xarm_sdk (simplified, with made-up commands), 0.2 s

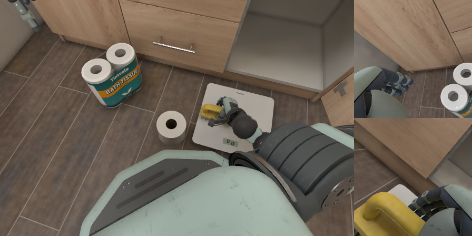R 335 -335 91, 30 12 -95, 76 -64 15, 39, tips 13 15 104, 18 66 105, 3 66 106, -10 68 102. L 524 52 523, -8 -16 -98, -100 3 7, 81, tips 13 10 103, 18 -89 104, 3 -89 105, -11 -90 102. Camera 105 -30 764, 37 -20 -91, -47 -88 0
right.set_servo_cartesian([335.0, -335.2, 91.2, 170.8, -16.4, 52.6])
right.set_gripper_position(409)
right.move_thumb(12.7, 14.5, 104.1)
right.move_index(17.6, 65.9, 105.5)
right.move_middle(3.5, 65.9, 105.5)
right.move_ring(-10.4, 67.5, 102.3)
left.set_servo_cartesian([524.1, 51.6, 523.2, 175.6, -9.3, -90.8])
left.set_gripper_position(850)
left.move_thumb(12.6, 10.3, 103.3)
left.move_index(17.8, -89.0, 104.3)
left.move_middle(3.4, -89.5, 105.3)
left.move_ring(-10.6, -90.1, 102.1)

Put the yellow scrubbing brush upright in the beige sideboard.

right.set_servo_cartesian([334.7, -335.3, 91.3, 170.8, -16.4, 52.6])
right.set_gripper_position(408)
right.move_thumb(12.6, 14.8, 105.1)
right.move_index(17.6, 64.3, 105.7)
right.move_middle(3.5, 63.1, 105.7)
right.move_ring(-10.4, 65.5, 102.3)
left.set_servo_cartesian([524.1, 51.6, 523.3, 175.6, -9.3, -90.8])
